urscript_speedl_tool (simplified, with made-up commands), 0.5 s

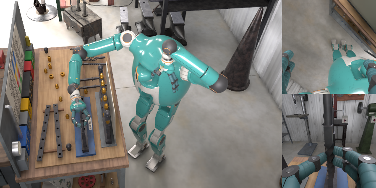R -243 1418 1064, 32 20 -93, -94 -2 -33, 7, tips 0 -11 143, 12 13 145, -12 13 145. L 187 1170 1171, 0 100 0, -78 0 63, 126, tips 0 75 145, 12 -74 147, -12 -74 147. Base. Camera 2446, 4 73 68, 100 -6 0

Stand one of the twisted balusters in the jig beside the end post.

right: speedl(in_tool([-0.028, -0.002, 0.007, 0.00, 0.00, 0.00]), a=5)
right: rq_move(255)
right: set_thumb([0.000, -0.002, 0.002])
right: set_index([0.000, 0.000, 0.000])
right: set_middle([0.000, -0.001, -0.002])
left: speedl(in_tool([0.000, 0.000, 0.000, 0.00, 0.00, 0.00]), a=5)
left: rq_move(0)
left: set_thumb([0.000, 0.000, 0.000])
left: set_index([0.000, 0.000, 0.000])
left: set_middle([0.000, 0.000, 0.000])
set_base([0.000, 0.000, 0.000])
